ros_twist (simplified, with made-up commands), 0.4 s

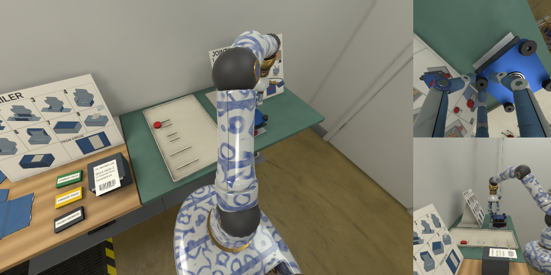R 436 -335 103, 0 0 -100, -34 94 0, 29, tips 0 -22 146, 20 11 147, -19 11 147. Base. Camera 6 118 612, 54 -27 -80, -45 -89 0

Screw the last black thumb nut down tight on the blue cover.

twist: {linear: {x: 0.000, y: 0.000, z: 0.000}, angular: {x: 0.00, y: 0.00, z: -0.10}}
gripper: {position: 0.019}
thumb: {thumb_x: 0.000, thumb_y: 0.012, thumb_z: 0.000}
index: {index_x: -0.012, index_y: -0.006, index_z: 0.000}
middle: {middle_x: 0.013, middle_y: -0.008, middle_z: 0.000}
cmd_vel: {linear: {x: 0.000, y: 0.000}, angular: {z: 0.000}}
